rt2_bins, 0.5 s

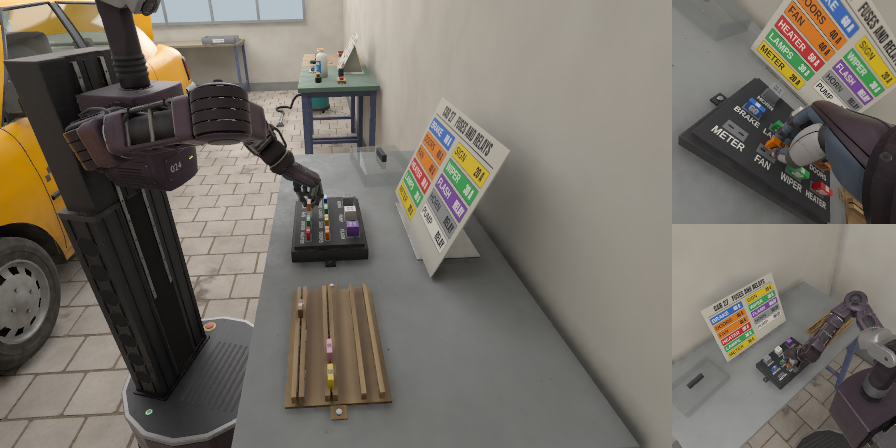R 413 68 74, 3 1 -100, 96 28 3, 4, tips 12 30 104, 20 47 106, 5 47 105, -9 35 47, -18 35 43. Base. Camera 698 -755 526, -22 83 -51, 97 24 -2

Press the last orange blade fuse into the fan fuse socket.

0 127 128 122 128 128 128 255 128 130 127 128 127 128 128 128 128 128 128 128 128 128 128 128 128 128
